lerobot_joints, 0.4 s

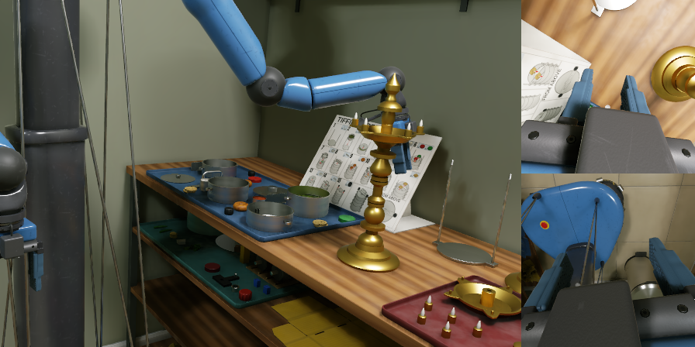R joints 0 -36 111 0 -75 0, 190 -216 851, 0 0 -100, 0 -100 0, 94. L joints 54 31 72 9 -89 -41, 451 676 1038, 26 11 -96, 22 -97 -5, 36. Torso joints 845. Base. Camera 1073 -525 1308, -66 71 -24, 71 70 8
{"right_j1.pos": -0.1, "right_j2.pos": -36.4, "right_j3.pos": 110.8, "right_j4.pos": -0.2, "right_j5.pos": -74.5, "right_j6.pos": 0.2, "right_grip.pos": 100, "left_j1.pos": 54.4, "left_j2.pos": 30.9, "left_j3.pos": 72.0, "left_j4.pos": 8.7, "left_j5.pos": -88.7, "left_j6.pos": -41.3, "left_grip.pos": 39, "t1.pos": 845.0, "forward.pos": 0.0, "left.pos": 0.0, "turn_left.pos": 0.0}

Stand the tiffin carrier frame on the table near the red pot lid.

{"right_j1.pos": -0.1, "right_j2.pos": -36.4, "right_j3.pos": 110.8, "right_j4.pos": -0.2, "right_j5.pos": -74.5, "right_j6.pos": 0.2, "right_grip.pos": 100, "left_j1.pos": 55.5, "left_j2.pos": 33.6, "left_j3.pos": 67.6, "left_j4.pos": 13.7, "left_j5.pos": -79.6, "left_j6.pos": -36.7, "left_grip.pos": 39, "t1.pos": 845.0, "forward.pos": 0.0, "left.pos": 0.0, "turn_left.pos": 0.0}
